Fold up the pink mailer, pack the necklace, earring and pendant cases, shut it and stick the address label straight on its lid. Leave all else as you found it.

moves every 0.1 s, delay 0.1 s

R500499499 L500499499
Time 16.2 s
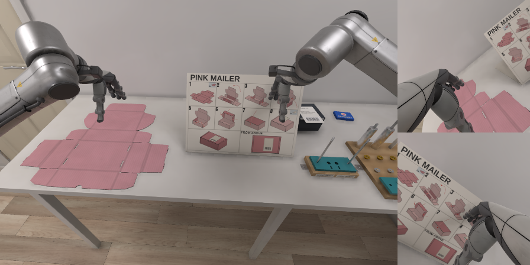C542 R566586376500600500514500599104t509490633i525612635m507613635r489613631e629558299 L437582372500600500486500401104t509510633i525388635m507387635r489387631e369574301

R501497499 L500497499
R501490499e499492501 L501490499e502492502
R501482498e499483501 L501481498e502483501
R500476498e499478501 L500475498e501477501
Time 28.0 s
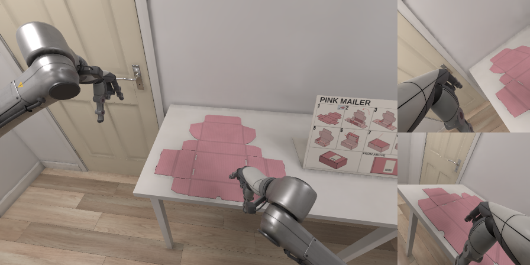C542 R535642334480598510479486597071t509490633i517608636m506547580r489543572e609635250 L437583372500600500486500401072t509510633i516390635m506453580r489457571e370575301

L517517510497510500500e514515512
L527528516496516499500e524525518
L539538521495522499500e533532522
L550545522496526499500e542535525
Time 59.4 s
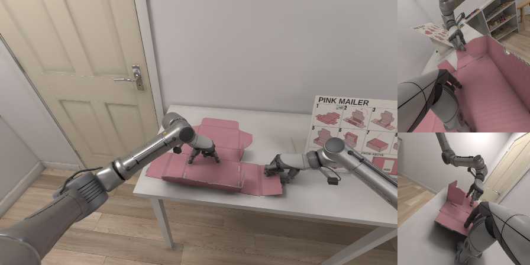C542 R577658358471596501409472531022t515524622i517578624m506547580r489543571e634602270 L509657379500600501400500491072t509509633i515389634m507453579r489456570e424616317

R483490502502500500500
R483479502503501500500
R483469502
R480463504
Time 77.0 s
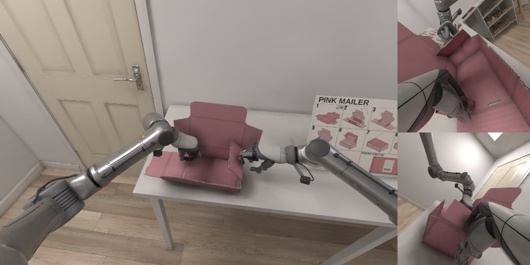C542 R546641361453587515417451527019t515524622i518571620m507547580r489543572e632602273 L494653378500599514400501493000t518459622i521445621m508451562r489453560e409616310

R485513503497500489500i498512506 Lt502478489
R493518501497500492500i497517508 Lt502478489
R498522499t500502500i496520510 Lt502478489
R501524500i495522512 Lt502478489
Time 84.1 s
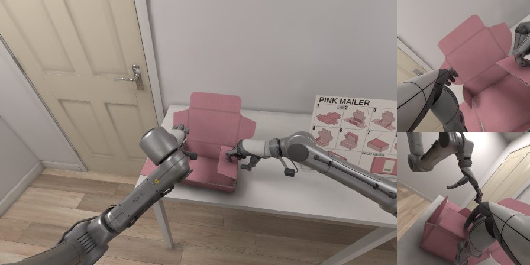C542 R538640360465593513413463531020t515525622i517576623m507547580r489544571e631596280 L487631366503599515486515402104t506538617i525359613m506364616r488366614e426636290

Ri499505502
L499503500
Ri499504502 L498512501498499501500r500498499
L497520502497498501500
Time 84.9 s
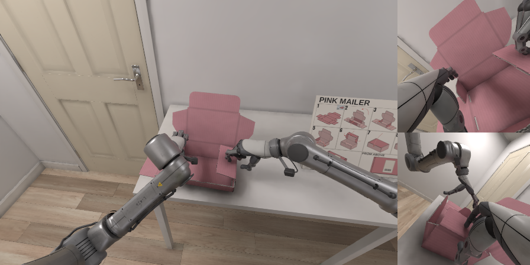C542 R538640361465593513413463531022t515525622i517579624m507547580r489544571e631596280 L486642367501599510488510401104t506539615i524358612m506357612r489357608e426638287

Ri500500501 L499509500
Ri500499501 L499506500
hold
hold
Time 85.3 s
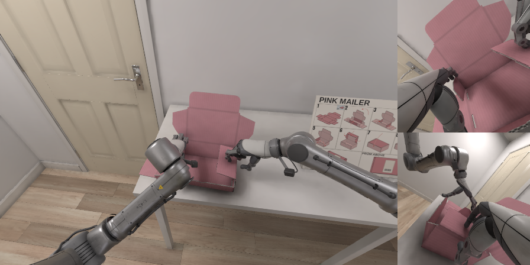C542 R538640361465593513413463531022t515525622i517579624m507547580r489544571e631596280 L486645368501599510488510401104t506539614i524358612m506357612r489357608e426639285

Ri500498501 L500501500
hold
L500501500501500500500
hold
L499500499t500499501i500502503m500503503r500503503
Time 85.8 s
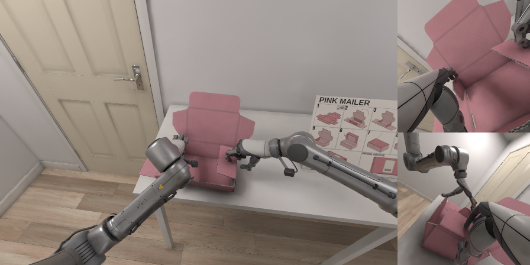C542 R538640361465593513413463531021t515525622i517578624m507547580r489544571e631596280 L486645368501600509488509401104t506540614i524358612m506357612r489357608e426639285

Ri500498500 L497499499499500500500t500497502i500501501m500501501
L496498499497499500500t499492506i500504503m500503501
L497499499497499500500t498487509i500507504m500504502
L498500499498500500500t499493505i500505504r500505505
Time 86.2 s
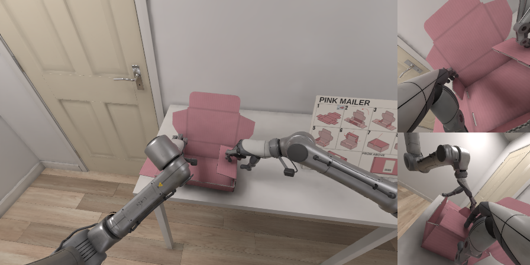C542 R537640361465593513413463531021t515525622i517577623m507547580r489544571e631596280 L485645367501600506489506401104t506536617i524361614m507359613r489360611e426639285

Lt499498501i500501501m500503503r500506506
Lt499499500i500499500m500504503r500506505
L499502500t499500500
Ri500497501 Lt499500500
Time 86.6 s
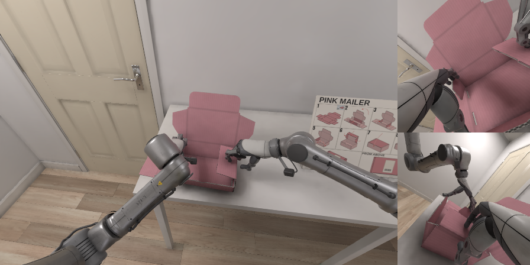C542 R537640361465593513413463531021t515525622i517578623m507547580r489544571e631596280 L485645367501600506489506401104t506535618i524364617m507359614r489366617e426638286

Li500499500
Lt500500499m500503502
hold
Li500500499
R500504499 Lm500503503r500501501
R500502499500500500500i500497500
R499500499500500501500 Lt500499501i500501501
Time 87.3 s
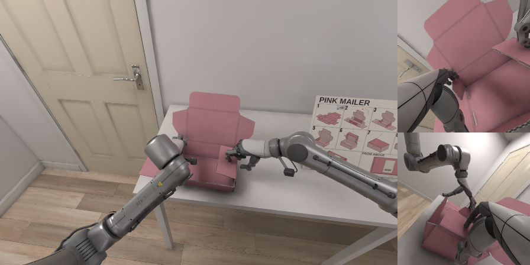C542 R537640361465593513413463531021t515525622i517577624m507547580r489544571e631596280 L485645367501600506489506401104t506536617i524363616m507359614r489366617e426638286

R498499499500499501500 L499501500t499496503i500502502m500505503
R498498499500499501500i500499500 L499501500500500500500t499496503
Ri500501500 L499500500t499496503
L499499498500500500500t499496503i500501501
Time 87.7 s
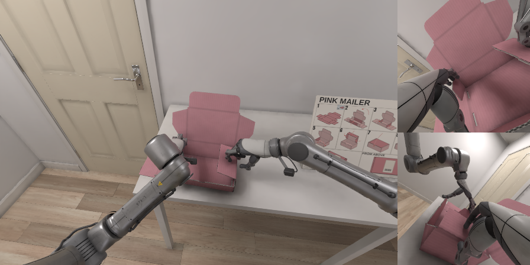C542 R537639360463592513413461531019t515525622i517574624m507547580r489544571e631597280 L485645367501600507489507401104t506535618i524364618m506360615r489367618e426638286

Ri500502500 L500499498501500500500t499496502
R499500499 L500499498502500500500t499496502m500503502
Ri499502500 L499499498502500499500t499496502i500501501m500503502r500501501
Ri499502500 L499500498502500499500t499496503i500502501m500503502r500502501
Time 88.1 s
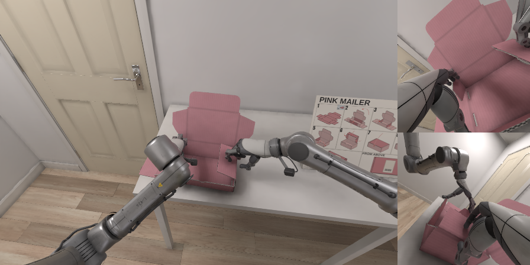C542 R537639360463592513413461531020t515525622i517575623m507547580r489544571e631597279 L485644367501600508489508401104t506534619i524365618m507363617r489367618e426639285

L500500499502500500500t499496503r500502502
Ri499502501 Lt499495503i500502502m500503502r500502502
Lt499495503
Lt499495503i500502502m500502502
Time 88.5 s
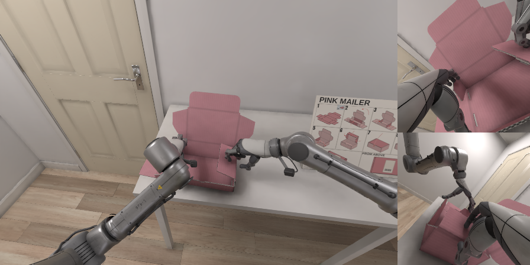C542 R537639360463592513413461531021t515525622i517576623m507547580r489544571e631597280 L485644367501599510489510401104t506532620i524367620m507365619r489370620e426639284

Lt499496502
Lt499496502
L499501500t499496502
L499499501499498500500t500498501i501499499r499499499
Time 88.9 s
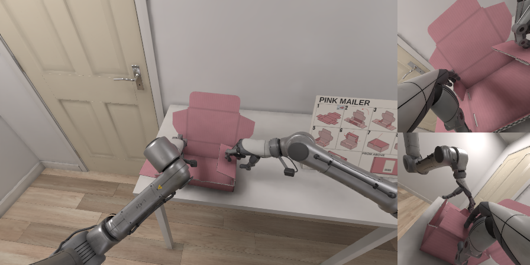C542 R537639360463592513413461531021t515525622i517577623m507547580r489544571e631597280 L485644367501599510489510401104t507531621i524369622m507365620r489370621e426639285

L499498501498497500500t500500499i501498499m500501501r499497497
Ri500502501 L500498501497497500500t500502499r500496496
L500500500496497500500t500502498i500498499
L499503499496498500500
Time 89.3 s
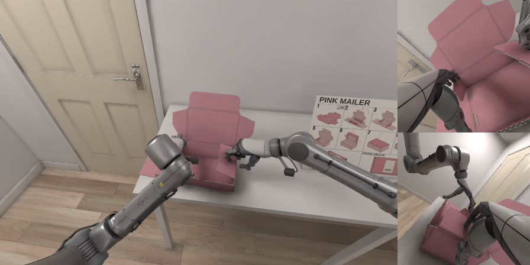C542 R537639360463592513413461531021t515525622i517577624m507547580r489544571e631597279 L485643367500600507492507401104t507530620i525367621m506365620r488368618e428638286

L499505499496499500500t500501499
L499505499
Ri499501500 Lm501506504
Lm501508504
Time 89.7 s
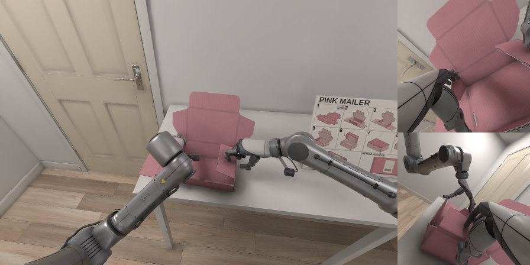C542 R537639360463592513413461531021t515525622i517577624m507547580r489544571e631597280 L485643367500600504495504400104t506532619i525366620m506360618r489366617e429638287

Lm501509505
Lm501511505
Lm501512506
Lm501512506
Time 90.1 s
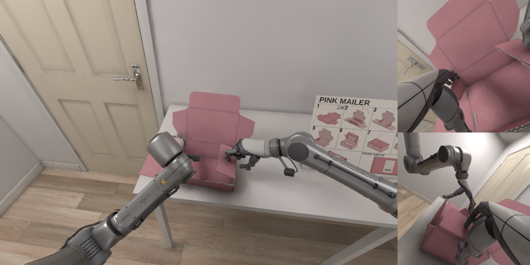C542 R537639360463592513413461531021t515525622i517577624m507547580r489544571e631597280 L485643367500600505495505400104t506532619i525366620m506361618r489366617e429638287

Lm501512506
Lm501512506
hold
Lm502511505
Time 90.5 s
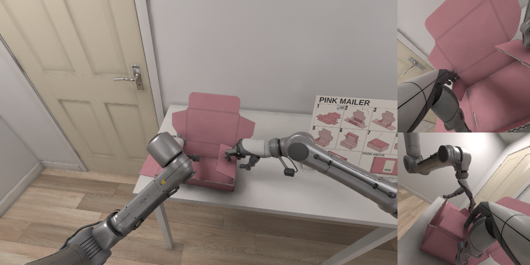C542 R537639361463592513413461531021t515525622i517577624m507547580r489544571e631597280 L485643367500600505495505400104t506532619i525366620m506365620r489366617e429638287

hold
hold
Ri499500500
hold
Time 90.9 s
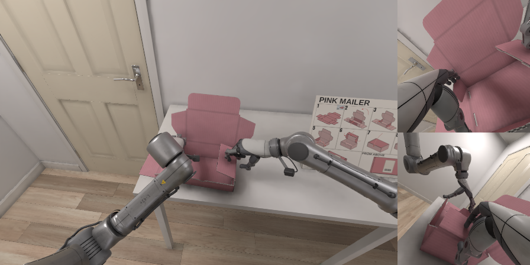C542 R537639361463592513413461531021t515525622i517577624m507547580r489544571e631597280 L485643368500600506495506400104t506532619i525366620m507367620r489366617e429638287

Lm500508505
Ri499500500
Ri499500500 Lm500507504
Ri500499500
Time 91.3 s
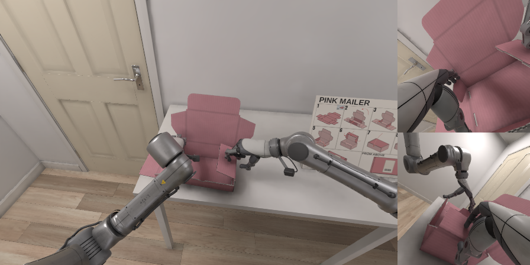C542 R537639361463592513413461531021t515525622i517577623m507547580r489544571e631597280 L485643368500600506495506400104t506532619i525366620m506367621r489366617e429638287

Lm501507504
Lm501506504
hold
hold
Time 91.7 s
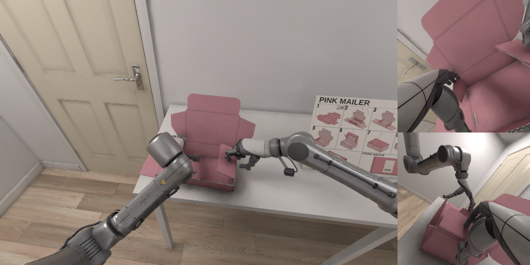C542 R537639361463592513413461531021t515525622i517577623m507547580r489544571e631597280 L485643367500600506495506400104t506532619i525366620m506367621r489366617e429638287

hold
L499504499t500498504i500504503m501505503r500503503
L497504498t500496505i500502501m500502501r500505505
L498503498497501500500t499489506i500506503m500505502r500506505
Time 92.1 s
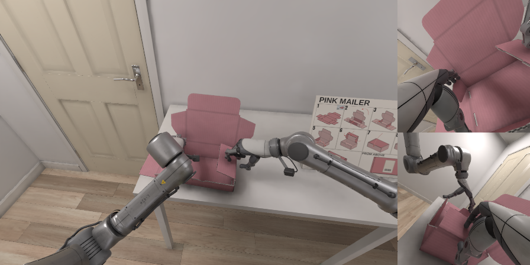C542 R537639361463592513413461531021t515525622i517577623m507547580r489544571e631597280 L485643367500600506495506400104t506531622i525368621m506366621r489367618e429638287

Ri499500500 Lt499484507i500508503m500508503
L500502498498500500500t499489505i500505503
L500502498499500500500t499497501i500499500m500505503
L499502498t498504498i500496498m500503502
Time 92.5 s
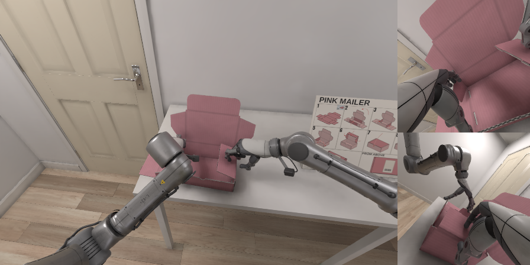C542 R537639361463592513413461531021t515525622i517577623m507547580r489544571e631597280 L485643367500600505494505400104t508520628i525375625m506368621r489372622e429638287

Ri500500501 L499502498500500499500t498504498i500497499r500501501
L500501499t499500501i500502502m500506504r500503503
L500501499500500500500t499496502i500504502m500507504r500504503
Ri500501500 L499501499t499494502i500504502
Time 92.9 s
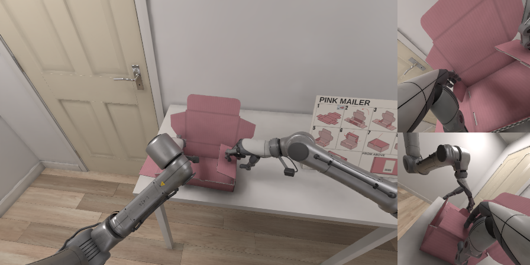C542 R537639360463592513413461531021t515525622i517576624m507547580r489544571e631597279 L485643367500600507494507400104t507524627i525373624m506368623r489374624e428639286

Lt499495502
Lt499496502i500501501
R499499499 L499499499500500500500t499496502i500501501m500506503
Lt499496501
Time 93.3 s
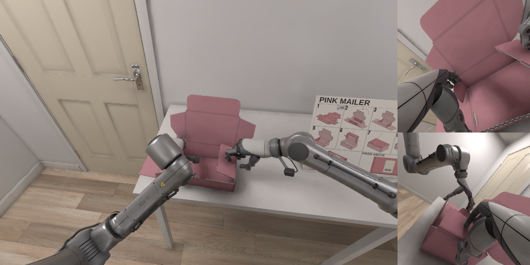C542 R537639360463592513413461531021t515525622i517577623m507547580r489544571e631597279 L485643367500600507494507400104t507520629i525376626m506369624r489376625e428639286

Lt500487502i500509506m500512507r500502501
Lt500487502m500512507r500506503
Lt500489502i500508505r500508505
Lt499493501i500504502
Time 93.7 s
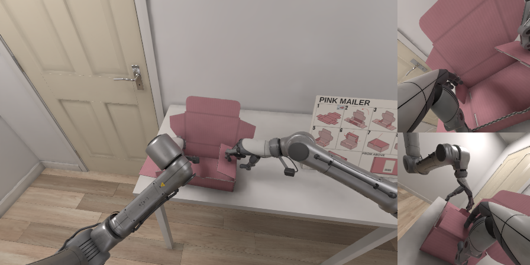C542 R537639360463592513413461531021t515525622i517577623m507547580r489544571e631597280 L485642367500600508494508401104t509510631i525383631m506377629r489380627e428639286

Lt499494501i500503501m500506502
Ri499501501 Lt498493501i500503501m500506502
Lt498493501i500503501m500507502
L499503500t498492501i500504501m500507502r499501500
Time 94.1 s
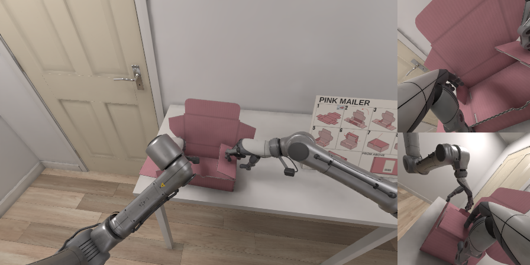C542 R537639360463592513413461531021t515525622i517577624m507547580r489544571e631597280 L485642367500600509494509401104t510505632i525387633m506380630r489384630e428639286

R499500500 Lt498491501i500504501m500507502r499502501
Lt499486503i500508503m500510504r500505501
Lt499487503m500509504r500505501
Lt499493502i500502502m500507504
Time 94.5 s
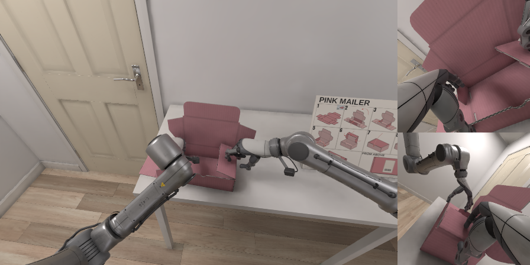C542 R537639361463592513413461531021t515525622i517577624m507547580r489544571e631597280 L485642367500600508494508401097t510502633i525394635m506384632r489388631e428639286

Lt499497501i500498500m500506503r500502500
Ri500500499 Lt498501500i500495499m500505502
Lt499503499i500495498m500504501
L500503501497500499500t499499501i500500501m500508502r500502500
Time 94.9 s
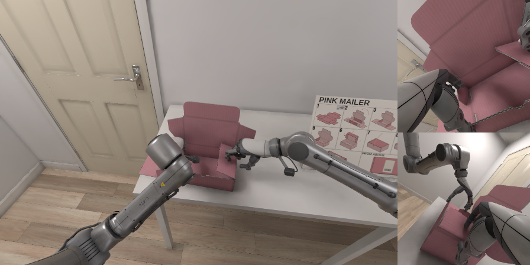C542 R537639361463592513413461531021t515525622i517577623m507547580r489544571e631597280 L485642367500600509494509401099t510504634i525392636m506385634r489391631e428639286

L500502502496500499500t499499501i500501501r500505500
Lt500499501m501506502
L500503500497500500500t500499500
Ri500500501 Li500498499
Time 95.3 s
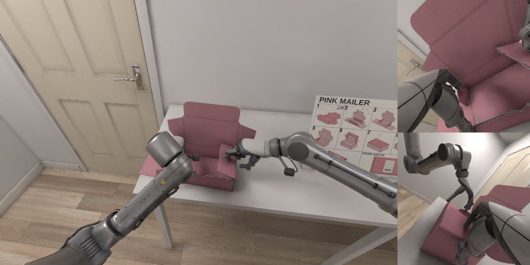C542 R537639361463592513413461531021t515525622i517577623m507547580r489544571e631597280 L485641368500600507494508400100t509507634i525394637m506388634r489396631e429638287

L499504500
Lt500499500m500503501
hold
hold
L499506499498500500500
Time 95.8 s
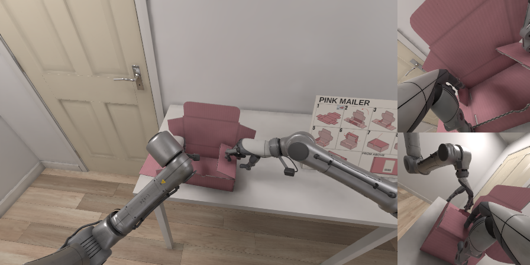C542 R537639361463592513413461531021t515525622i517577624m507547580r489544571e631597280 L485641368500600507494507400099t509508634i524396637m507389634r489396631e429638287

L499508499499500500500t500500501i501494498m500502501r500498500
L499509499500500499500t500501500i501493498m500501501r500494500
L499510499t500502500m500500501r500492500
Ri500499500 L499509499498500500500i500494498
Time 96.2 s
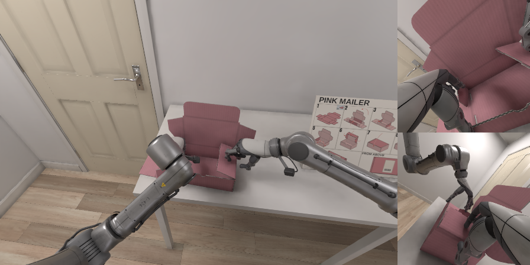C542 R537639361463592513413461531021t515525622i517577624m507547580r489544571e631597280 L485642368501599511495511401102t509509633i525393637m506388634r489392631e428639286

Lm501500502
hold
Lm502501503
hold
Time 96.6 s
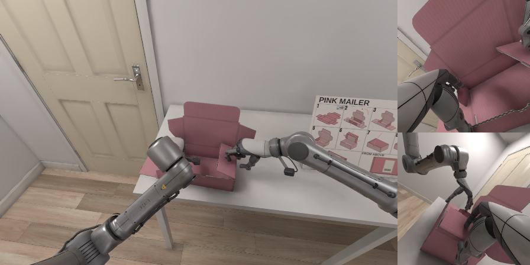C542 R537639361463592513413461531021t515525622i517577624m507547580r489544571e631597280 L485642368500599512495512401104t509510633i525393636m505387634r489388631e428639286

Lt500499500
hold
Lm502502503
R499501500t500499500i499500500
R498506501500500501500
R496511501t500499500 Lm503502502
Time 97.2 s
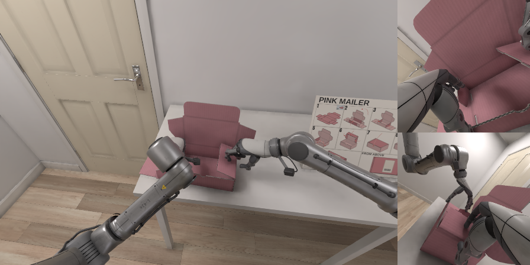C542 R537639361463592513413460531021t515524622i517577624m507547580r489544571e631597281 L485642368500599513495513401103t509510633i525393636m506388636r489388631e428639286

R494512502499500497500t500501500 Lt500499500
R493512502498501493500t500501500
R497512501499501494500 Lt500498500
R502512499499500496500t500501500i499500500 Lm502501501
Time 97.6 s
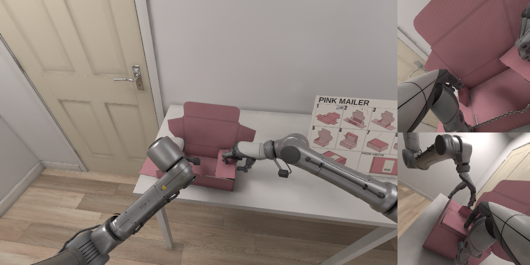C542 R535644362467594511412465532021t515525622i517577623m507547580r489544571e628598282 L485642368500599513495513401103t509510633i525393636m507388636r489388631e428639286

R506509500t500503499i500497499r500500499 Lt500497501
R507505501t500505499i501494499m500500498r500500497 Lt501496501
R505505501t500504499m500500497
Rt500499501i500500501m499500503r500500501
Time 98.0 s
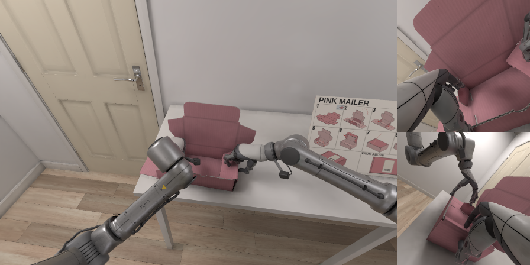C542 R537647362469595511411467532017t516528621i517576623m507547577r489544570e629598282 L485642368500599513495513401102t509508633i525393636m507388635r489388631e428639286

Rm499500503
Rm500500505 Lm501502501
hold
Rm500500505
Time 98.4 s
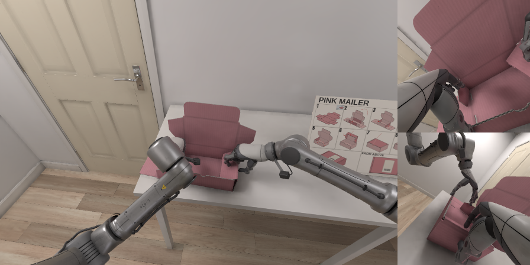C542 R537647362469595511411467532019t516527622i517577624m507547578r489544571e629598282 L486642368500599513495513401101t509507633i525393636m507388635r489388631e428639286

Ri500498500
Rt500501500m500500504
R499507501498500497500t500504499i500495499m500500502r500500499
R497510502497500495500t501506499i501494498m500500499r500500497 Lm500502502
R496511502497500494500m500500499
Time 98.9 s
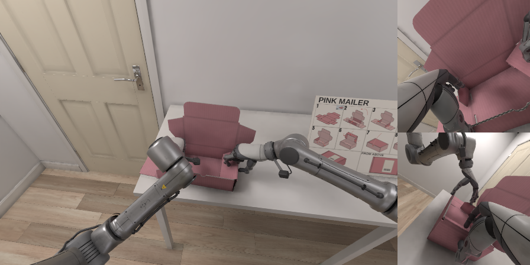C542 R537647362472595511410470532017t516528622i517576623m507547577r489544571e629598283 L486642369500599512495512401101t509507633i525393636m507388635r489388631e428639286

R496513502497500493500t500503499m500501499r500500497
R496514501496500492500t500502499
R497514500496500493500 Lm501503502
R498514500497500495500t500504500
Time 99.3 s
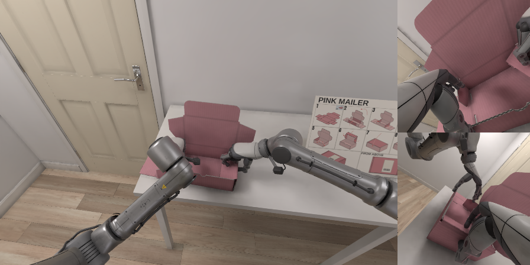C542 R536648363481598508408479532017t516528621i518574619m507547575r489544567e626597288 L486642369500599512495512401101t509507633i525393636m506387635r489388631e428639287

Rt500505500
hold
Lm501504502
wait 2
R501507498500500505500 Lm502504502
R502501498503500511500
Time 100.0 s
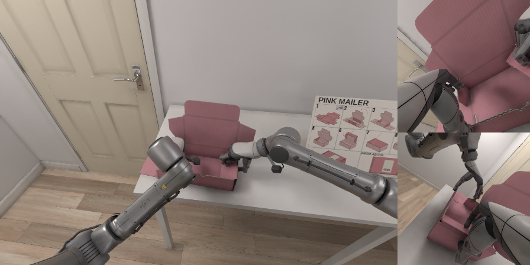C542 R536648363483598507407481533018t516527622i518573619m507547575r489544567e625596289 L486642369500599512495512401101t509507633i525393636m506387635r489388631e428639287

R501497499503500512500t500505499
R498494500503500511500t500504499
R496495500503500507500t500505499i500496499
R495499500501500503500t500507499m500500498r500501498
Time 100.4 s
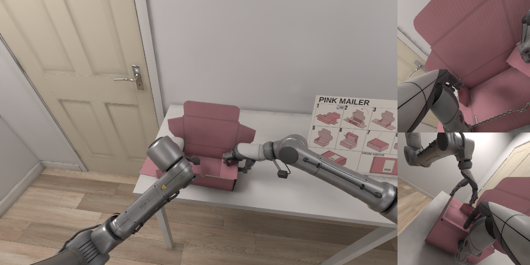C542 R535646362466593512412464531016t516528622i518573622m507548575r489544567e628599282 L485642368500599513495513401101t509508633i525393636m507388635r489388631e428639286

R494503500499500498500t500507499m500500497r500501497 Lm501503502
R495506501498500494500t500504500i500498500m500500498r500500498
R495506501497500491500t500501499i500500501m500500501r500499501
R496508501496500490500t500499500i500501501m500500502r500499502e495491514
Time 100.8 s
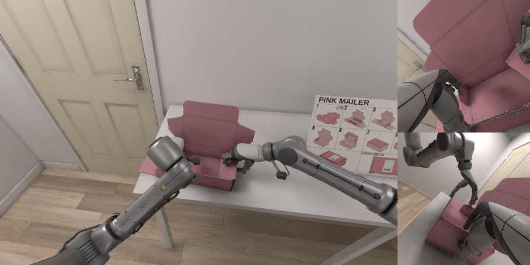C542 R534647362468594511411466531016t516528622i518571622m507548573r489545565e627599283 L485642368500599512495512401101t509507633i525393636m507386635r489388631e428639286

R498508501497500493500m500500502 Lm500506502
Rr500500501 Lt500501500m500507502
Rt500503500i499499501m500499505r500500504 Lt500502500
Rt501506499i500497501m500499503r500500502
